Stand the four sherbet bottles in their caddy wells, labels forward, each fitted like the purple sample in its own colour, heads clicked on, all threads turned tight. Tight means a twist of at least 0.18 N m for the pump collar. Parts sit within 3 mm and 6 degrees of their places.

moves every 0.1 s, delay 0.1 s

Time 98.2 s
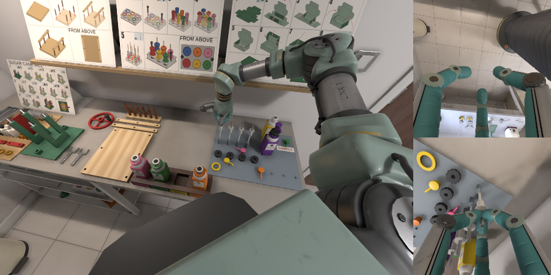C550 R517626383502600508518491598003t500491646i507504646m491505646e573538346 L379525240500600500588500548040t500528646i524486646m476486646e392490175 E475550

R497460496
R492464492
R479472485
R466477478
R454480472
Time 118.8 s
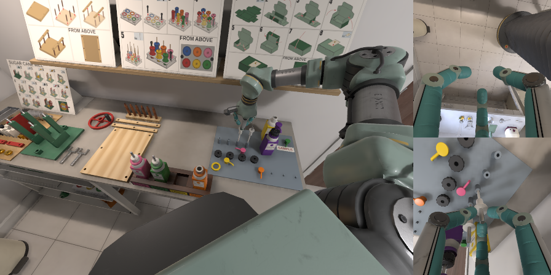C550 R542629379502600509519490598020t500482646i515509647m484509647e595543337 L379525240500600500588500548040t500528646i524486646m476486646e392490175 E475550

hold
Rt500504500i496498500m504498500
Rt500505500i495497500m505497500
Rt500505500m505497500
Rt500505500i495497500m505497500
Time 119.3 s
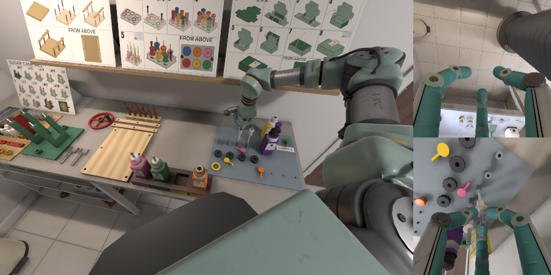C550 R542629379502600509519491598014t500485647i513507647m487508647e595543337 L379525240500600500588500548040t500528646i524486646m476486646e392490175 E475550

Rt500505500i495497500m505497500
R500499499t500505500i495497499m505497499
Rt500503498i495497497m505497497
Rt500508495i488493492m512493492
Rt500513492i482490487m518490487
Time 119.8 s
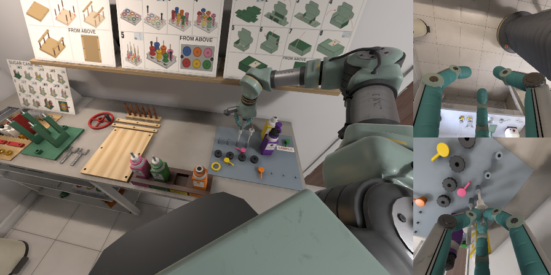C550 R542629379502600509519491598005t500490647i509505647m491505647e595543337 L379525240500600500588500548040t500528646i524486646m476486646e392490175 E475550

Rt500514492i481489487m519489487
R501498499i482490487
R501492499
R501485499
R500472499i482490488
R500462498
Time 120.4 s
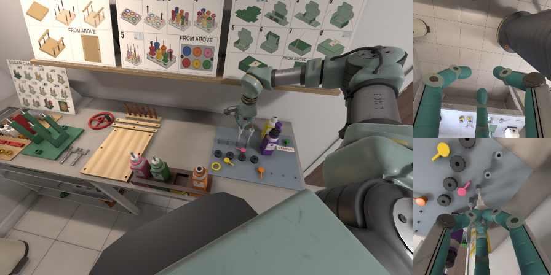C550 R542626379502600509519491598003t500490646i508504646m492504646e595541336 L379525240500600500588500548040t500528646i524486646m476486646e392490175 E475550

R497460495
R493464489
R484471478499500500500
R475475467
R467475460
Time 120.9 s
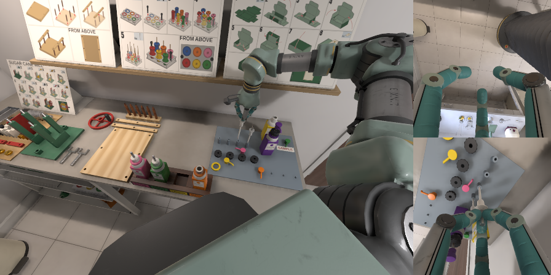C550 R539612376502600509519491598003t500490646i508504646m492504646e597536335 L379525240500600500588500548040t500528646i524486646m476486646e392490175 E475550

R464474457
R463474455
R463474454499500500500e475481509
R463475454e473479509
R463475455
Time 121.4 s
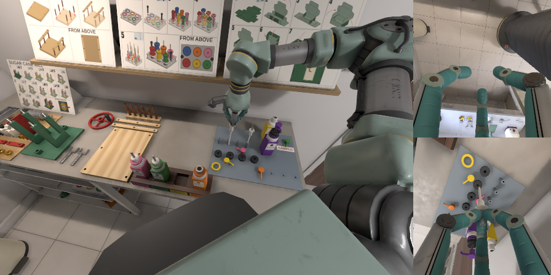C550 R524602357502600509519491598003t500490646i508504646m492504646e590529337 L379525241500600500588500548040t500528646i524486646m476486646e392490175 E475550

R463475455499500501500
R463474455
R463475455
R463476455498500500500
R465480456
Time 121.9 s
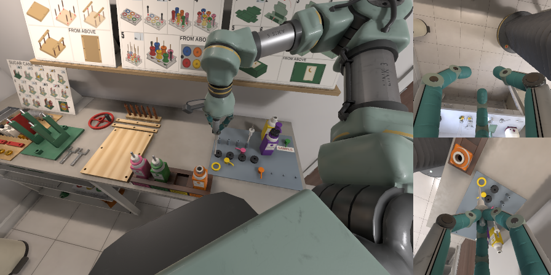C550 R507591338502600508519492598003t500490646i508504646m492504646e575520341 L379525241500600500588500548040t500528646i524486646m476486646e392490175 E475550

R468484460
R476490469499500501500
R484495479
R493498489
R498499495
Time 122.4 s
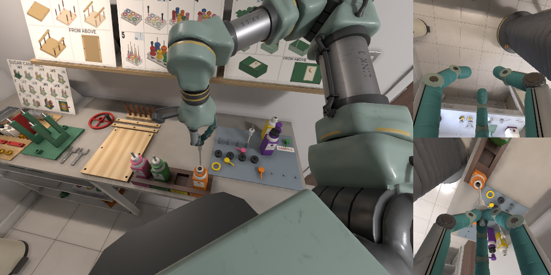C550 R494585321502600506519493598003t500490646i508504646m492504646e558515343 L379526240500600500588500548040t500528646i524486646m476486646e393490175 E475550

hold
hold
hold
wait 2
R502499500
R503499500
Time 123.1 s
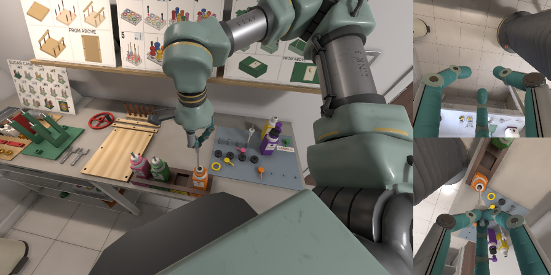C550 R493585321501600506519494598003t500490646i508504646m492504646e557515343 L379525240500600500588500548040t500528646i524486646m476486646e392490175 E475550

hold
hold
hold
hold
R502504500
R502509501
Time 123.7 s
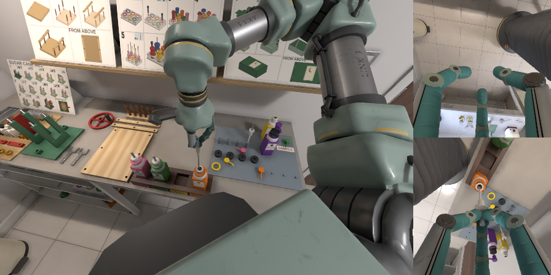C550 R494585321501600506519494598003t500490646i508504646m492504646e557515343 L379525240500600500588500548040t500528646i524486646m476486646e392490175 E475550

R502515500
R501518500
R501524500
R501531499
R502539499
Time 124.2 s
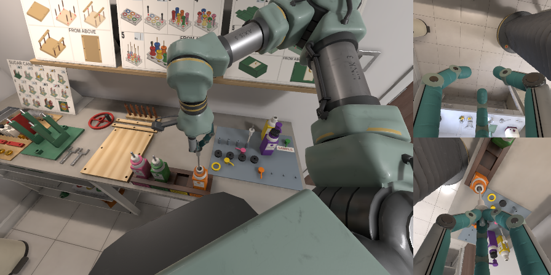C550 R494592321501600506519494598003t500490646i508504646m492504646e556519345 L379525240500600500588500548040t500528646i524486646m476486646e392490175 E475550

R502545499
R502548499
R502548499500500500500
R501542499
R501533500
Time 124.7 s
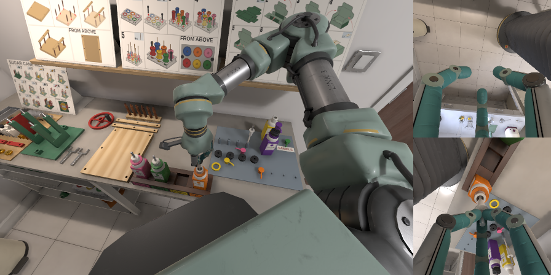C550 R494612321502600506519494598003t500490646i508504646m492504646e553532349 L379525240500600500588500548040t500528646i524486646m476486646e392490175 E475550

R501523500
R502515500
R502508499
hold
Rt500514492i483491489
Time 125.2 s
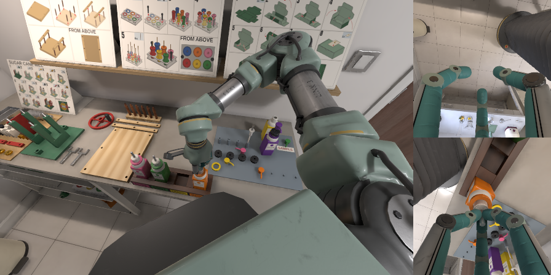C550 R494622321502600506519494598002t500491646i508504646m492504646e551540350 L379525240500600500588500548040t500528646i524486646m476486646e392490175 E475550

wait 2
Rt500507496i491495495m510495494
Rt500499500i500499500m501500500
Rt500498500i501501500m499501500
Rt500497500i502501500m498501500
Rt500497500i503502500m497502500
Rt500497500m497502500
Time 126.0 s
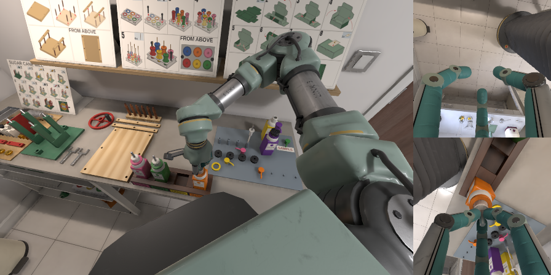C550 R494623321501600506519494598007t500488646i510505647m490506647e551540350 L379525240500600500588500548040t500528646i524486646m476486646e392490175 E475550

Ri503502500m497502500
hold
R501495499t500499501
R501489500
R502482500t500491500i507504500m493504500
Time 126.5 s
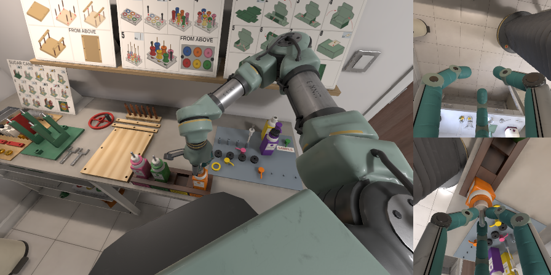C550 R494623321502600506519494598014t500485646i513507647m486508647e551540350 L379525240500600500588500548040t500528646i524486646m476486646e392490175 E475550

R505477501t500483500i515509500m486508500
R512481505500499500500t500483500i515509500m485508500
R521492510499497500500m490506500
R527509519499496500500t500496500
R527524528499496500500
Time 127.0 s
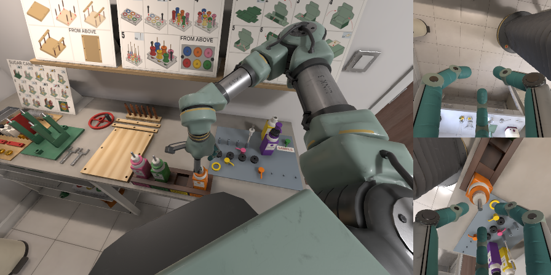C550 R497616323501600506518494598048t500467647i528516647m472516647e556535349 L379526240500600500588500548040t500528646i524486646m476486646e392490175 E475550

R524535536499496500500
R520542540498496500500
R517545542498496500500
R516547542499496501500
R516547542499496501500
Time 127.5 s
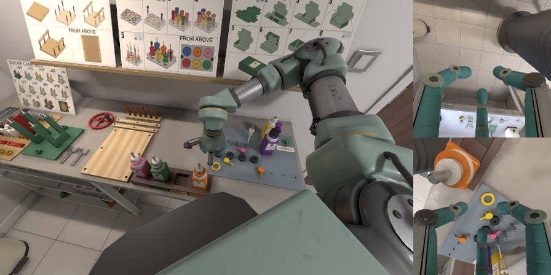C550 R506631338501600503512497599052t500466647i529517647m471517647e569543348 L379525241500600500588500548040t500528646i524486646m476486646e392490175 E475550

R516546542499496501500
R516545542499496501500
R515542540500496501500
R513535533500497500500
R509525524500498500500
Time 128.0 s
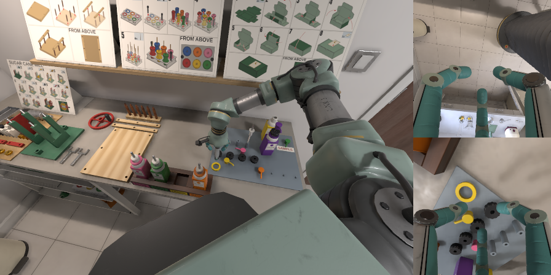C550 R513652357500600500506500600052t500466647i529517647m471517647e572555347 L379525240500600500588500548040t500528646i524486646m476486646e392490175 E475550

R505515514
hold
hold
hold
hold
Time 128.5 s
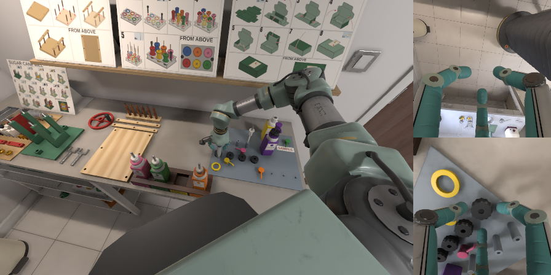C550 R515659364500600500504500600052t500466647i529517647m471517647e570560347 L379525240500600500588500548040t500528646i524486646m476486646e392490175 E475550

hold
hold
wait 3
R501501499
R501505499
R501510499
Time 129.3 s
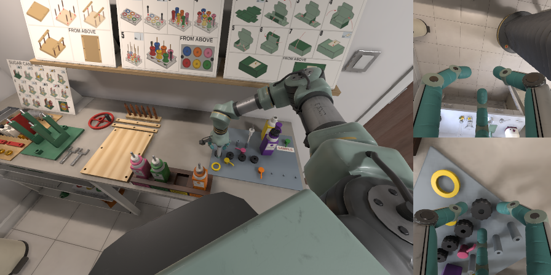C550 R515660364500600500504500600052t500466647i529517647m471517647e570560347 L379525240500600500588500548040t500528646i524486646m476486646e392490175 E475550

R501514498
R501513498
R501510499
hold
hold
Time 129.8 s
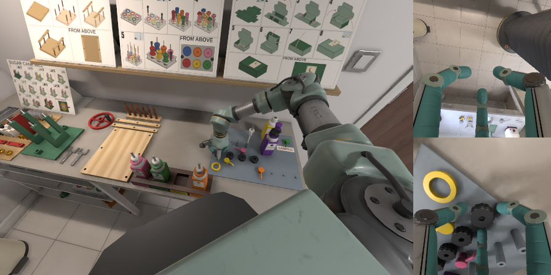C550 R515665364500600500504500600052t500466647i529517647m471517647e569563347 L379525240500600500588500548040t500528646i524486646m476486646e392490175 E475550

hold
R501499499t500505500i496498500m504498500
Ri496497500m505497500
Rt500506500i496497500
Rt500506500i496497500m505497500
Rt500505500i496498500m505497500
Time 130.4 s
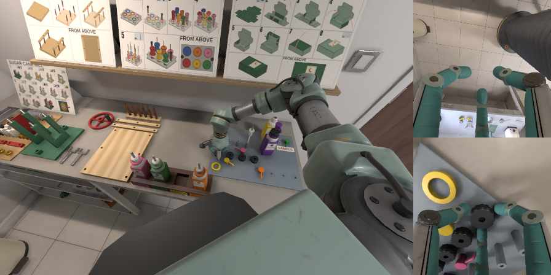C550 R515665364500600500504500600043t500471647i526515647m475515647e569564347 L379525240500600500588500548040t500528646i524486646m476486646e392490175 E475550

Rt500506500i495498500m505497500
Rt500501500i498499500m500500499
Rt500509496i489494495m512493494
Rt500518491i478487488m523486487
Rt500518491i478487488m523486488
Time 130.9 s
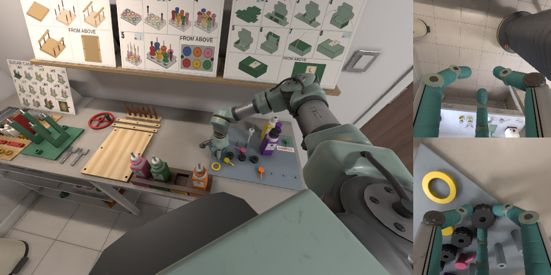C550 R515665364500600500504500600035t500476647i523513647m478513647e569564347 L379525240500600500588500548040t500528646i524486646m476486646e392490175 E475550

R500498499t500516493i480488490m521487489
R500492499e499494501
R499484499500499500500e498489502
R491475496500498500500e496483503
R480469493500496500500
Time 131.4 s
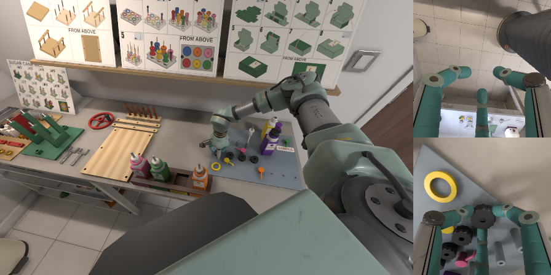C550 R515663364500600500504500600033t500477646i522513646m479513646e569562347 L379525240500600500588500548040t500528646i524486646m476486646e392490175 E475550

R465466489500494500500
R454464486500492500500
R447464483500491500500
R445464483500490500500
R445464483499490500500
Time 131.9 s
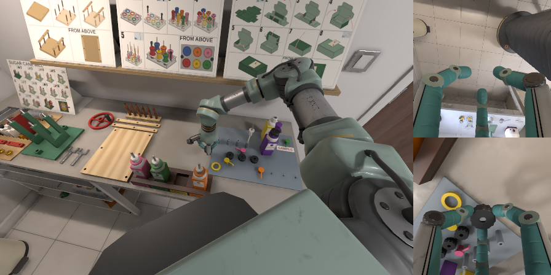C550 R497647358500600500493500600033t500477646i522513646m479513646e555552350 L379525240500600500588500548040t500528646i524486646m476486646e392490175 E475550

R445464483499490500500
R445464483500490500500
R446464483500490500500
R446464483500490501500
R446465483500491501500
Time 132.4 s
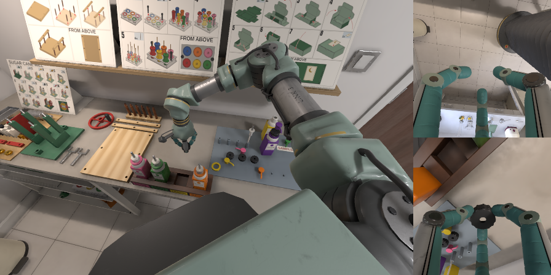C550 R472632351500600500478500597033t500477646i522513646m479513646e535543349 L379525240500600500588500548040t500528646i524486646m476486646e392490175 E475550

R445465482500491501500
R446466481500491500500
R445467479500490500500
R446470476500490500500
R448474474500491501500
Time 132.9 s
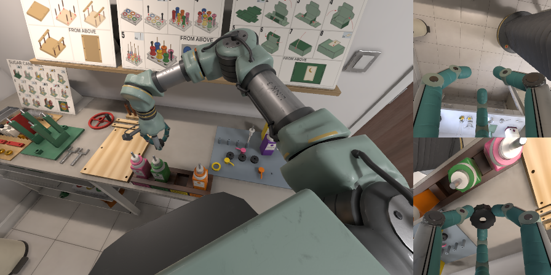C550 R450619344500600500465500594033t500477646i522513646m479513646e517537344 L379525240500600500588500548040t500528646i524486646m476486646e393490175 E475550

R453479473500492501500
R464486478501494501500
R475491484501495500500
R488495492
hold
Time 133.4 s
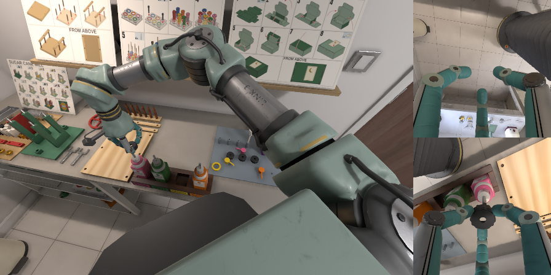C550 R431611334500600500455500589033t500477646i522513646m479513646e500534335 L379525240500600500588500548040t500528646i524486646m476486646e393490175 E475550

R501499499
R502499499
hold
hold
Ri480487489m521488489
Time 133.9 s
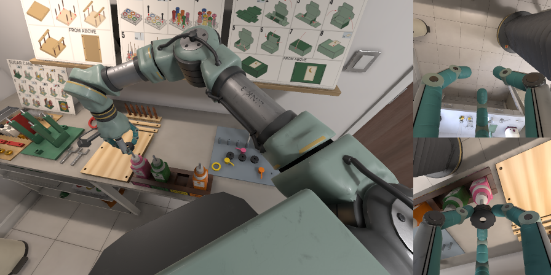C550 R429610333500600500454500589033t500477646i522513646m479513646e498534333 L379525240500600500588500548040t500528646i524486646m476486646e393490175 E475550

hold
R503499499
hold
hold
hold
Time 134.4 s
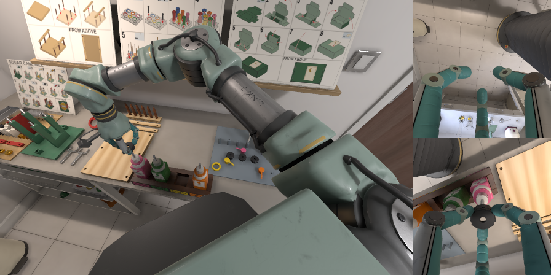C550 R430610333500600500454500589033t500477646i522513646m479513646e498534334 L379525240500600500588500548040t500528646i524486646m476486646e393490175 E475550

hold
R501499499
R501502499
R502504499
R502505500
R502505500
R502505500
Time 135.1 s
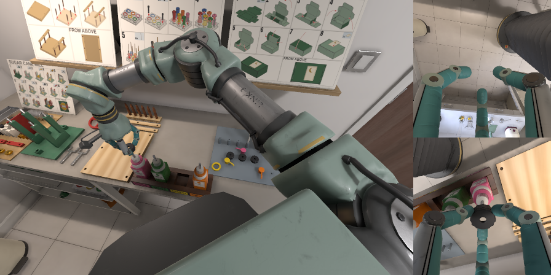C550 R430612333500600500454500589033t500477646i522513646m479513646e498535334 L379525240500600500588500548040t500528646i524486646m476486646e393490175 E475550

R502505499
R502505499
R502506499
R502506499
R502505499
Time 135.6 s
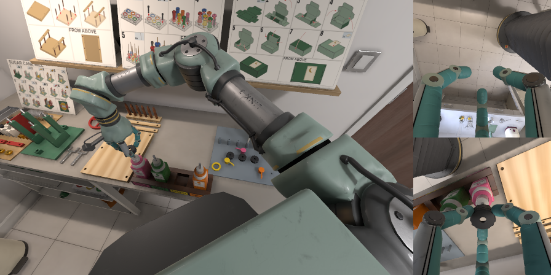C550 R430615333500600500454500589033t500477646i522513646m479513646e498537334 L379525240500600500588500548040t500528646i524486646m476486646e393490175 E475550

R502505499
R502505499
R502505499499500501500
R501505499
R502505499
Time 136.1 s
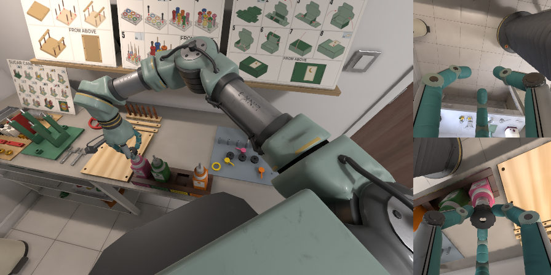C550 R430618333500600500454500589033t500477646i522513646m479513646e498539335 L379525240500600500588500548040t500528646i524486646m476486646e393490175 E475550

R502505499
R502505499
R501505500
R501505500
R502505499
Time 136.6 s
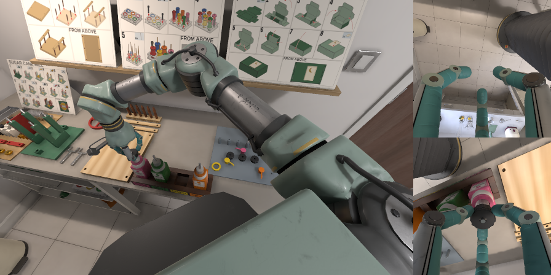C550 R430621333499600499454500589033t500477646i522513646m479513646e498540335 L379525240500600500588500548040t500528646i524486646m476486646e393490175 E475550

R502506499
R502506499
R501505500i479488489m520487490
R501505499
R502505499
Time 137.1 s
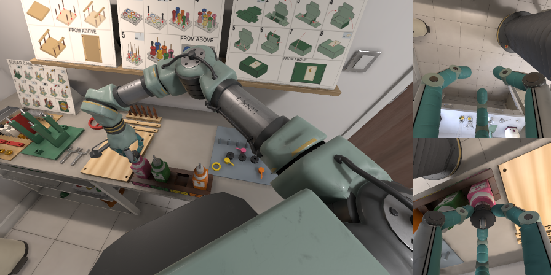C550 R430624333500600499454500589033t500477646i522513646m479513646e498543335 L379525240500600500588500548040t500528646i524486646m476486646e393490175 E475550

R502505499
R502505499
R502504500
hold
R501498499t500519491i476486486m525486486
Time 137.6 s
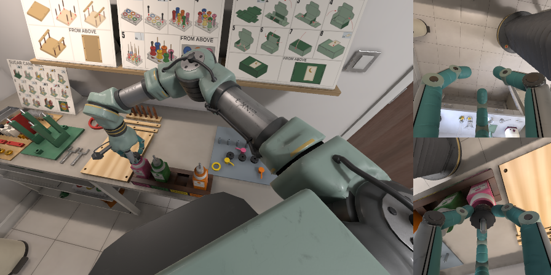C550 R430626333499600500454500589033t500477646i521513646m478512646e497544335 L379525240500600500588500548040t500528646i524486646m476486646e393490175 E475550

hold
R501499500i476485486
hold
hold
R502499499
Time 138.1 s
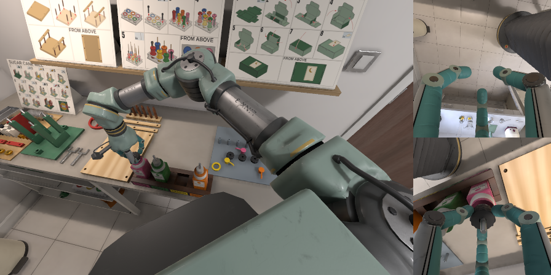C550 R430626333500600499454500589033t500477646i521513646m478512646e497544334 L379525240500600500588500548040t500528646i524486646m476486646e393490175 E475550

R502499499500506500500t500517492i479487488m523488488
R502499500500519500500t500518492i478486488m524487488
R501499500500535500500
R501499500500549500500i477487487
R501499499500558500500
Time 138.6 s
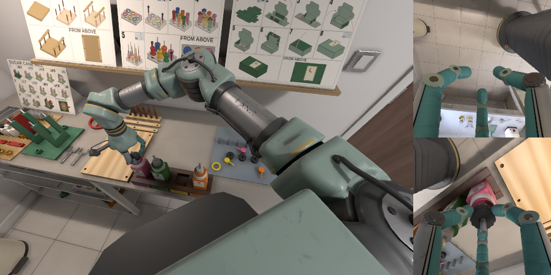C550 R430626333500600500479500598033t500477646i522512646m479513646e497544335 L379525240500600500588500548040t500528646i524486646m476486646e393490175 E475550

R502499499500563500500
R502499500500564500500
R502499500500564500500
R502499500500564500500t500521490i474485485m526484485
R502499499500564500500t500519491i475486486m524485486
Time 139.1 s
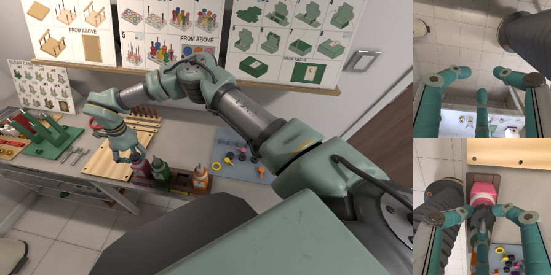C550 R430626333500600500567501574033t500477646i522512646m479513646e498546335 L379525241500600500588500548040t500528646i524486646m476486646e393490175 E475550

R502499499500564500500t500522489i473485483m527484484
R502499499500564500500t500521490i473485484
R502499499500564500500t500518492i477487488m523486488
R502499499500564500500e499511501
R502499499500564500500
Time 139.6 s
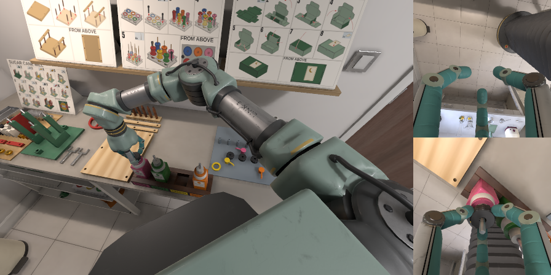C550 R430626333500600500597500476033t500477646i522512646m479513646e499549336 L379525240500600500588500548040t500528646i524486646m476486646e393490175 E475550

R502499499500564500500t500521490i474485485m526484485
R502499499500564500500t500523488i471484482m529483482
R502500499500564500500t500525486i469482479m531481479
R502499499499564500500t500524488i471483481m529482481
R502499499499564500500t500518492i477487487m523486488
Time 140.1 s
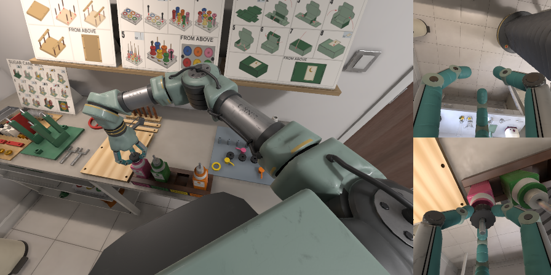C550 R430626333500600500534500406032t500477646i521512646m479513646e500553336 L379525240500600500588500548040t500528646i524486646m476486646e393489175 E475550

R501499499500564500500t500520490i474485485m526485485
R501500499500564500500t500518492i477487487m523486487
R501499499500565500500
R502499499499565500500
R502499499499564500500t500520490i474485485m526484485e498516498
